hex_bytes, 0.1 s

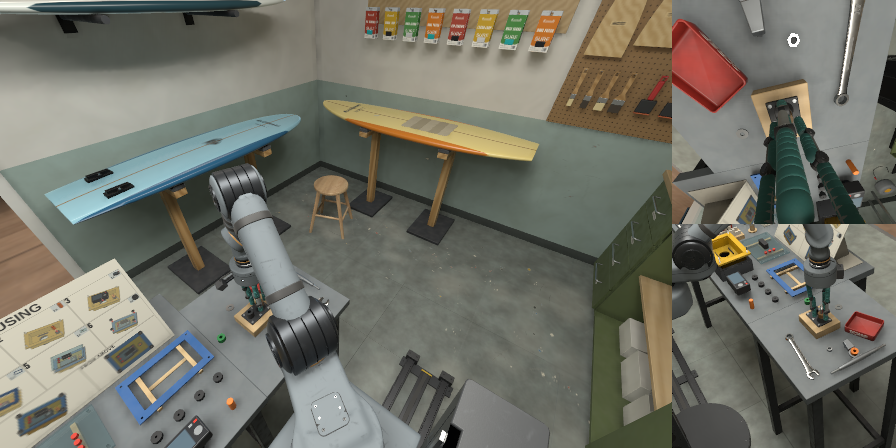R -256 785 560, 0 100 0, 99 0 -11, 32. Base. Camera 853, 0 63 78, 100 0 0

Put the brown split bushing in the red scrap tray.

800800800800800800E74800800800
